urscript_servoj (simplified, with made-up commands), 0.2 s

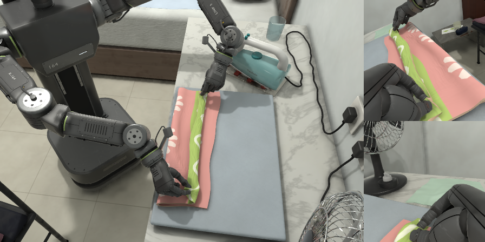R joints 85 0 -90 41 -148 44 -59, 787 34 816, 53 52 -67, 77 -62 13, 0, tips 16 32 104, 14 45 104, 5 38 53, -9 36 47, -18 35 42. L joints -46 132 18 80 -4 57 120, 525 313 817, -27 -25 -93, -68 73 0, 0, tips 14 -45 101, 12 -57 105, 5 -38 53, -8 -36 47, -18 -35 43. Torso joints 502. Camera 1042 -182 1555, -48 37 -79, 61 79 0
right: servoj([1.4799, -0.0072, -1.5674, 0.7229, -2.5865, 0.7662, -1.0322])
right: rq_move(255)
right: set_thumb([0.016, 0.032, 0.104])
right: set_index([0.014, 0.045, 0.104])
right: set_middle([0.005, 0.038, 0.053])
right: set_ring([-0.009, 0.036, 0.047])
right: set_little([-0.018, 0.035, 0.042])
left: servoj([-0.7975, 2.3011, 0.3089, 1.3966, -0.0765, 0.9946, 2.1009])
left: rq_move(255)
left: set_thumb([0.014, -0.045, 0.101])
left: set_index([0.012, -0.057, 0.105])
left: set_middle([0.005, -0.038, 0.053])
left: set_ring([-0.008, -0.036, 0.047])
left: set_little([-0.018, -0.035, 0.043])
set_torso([0.502])

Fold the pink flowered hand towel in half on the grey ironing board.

right: servoj([1.4798, -0.0099, -1.5700, 0.7139, -2.5899, 0.7598, -1.0360])
right: rq_move(254)
right: set_thumb([0.018, 0.068, 0.082])
right: set_index([0.021, 0.015, 0.083])
left: servoj([-0.7964, 2.2975, 0.3071, 1.3958, -0.0775, 0.9988, 2.0996])
left: set_thumb([0.018, -0.070, 0.082])
left: set_index([0.019, -0.023, 0.087])
left: set_middle([0.005, -0.037, 0.053])
left: set_ring([-0.009, -0.036, 0.047])
left: set_little([-0.018, -0.034, 0.044])
